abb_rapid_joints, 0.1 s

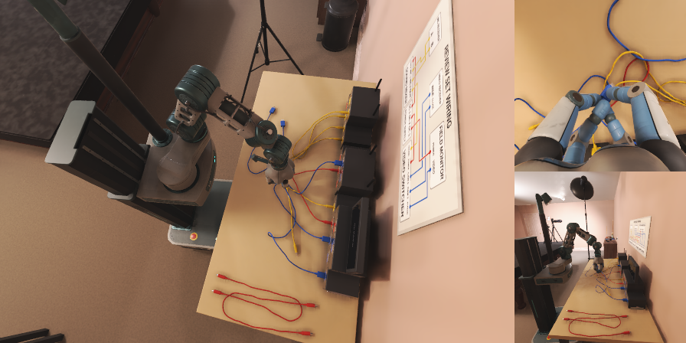R joints -72 93 23 110 1 46 -50, 465 20 86, 3 -2 -100, 88 47 1, 0, tips 0 -10 158, 28 0 158, 0 9 157, 9 0 142. Torso joints 573. Base. Camera 506 -336 1064, -13 36 -92, 99 11 -10
MoveAbsJ [-71.9,92.7,22.7,109.5,0.8,45.9,-49.5], vmax, fine, tool0;
g_MoveTo 0.0;
Set_thumb [0.0,-10.0,158.0];
Set_index [27.5,0.0,157.5];
Set_middle [0.0,8.7,156.7];
Set_ring [9.0,0.0,141.6];
Set_torso [573.1];
Set_base [0.0,0.0,0.0];

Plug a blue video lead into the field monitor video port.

MoveAbsJ [-66.1,88.5,25.6,101.0,-0.9,52.5,-33.3], vmax, fine, tool0;
g_MoveTo 0.2;
Set_thumb [0.0,-6.8,156.5];
Set_index [25.2,0.0,156.8];
Set_middle [0.0,1.3,152.6];
Set_ring [7.0,0.0,143.4];
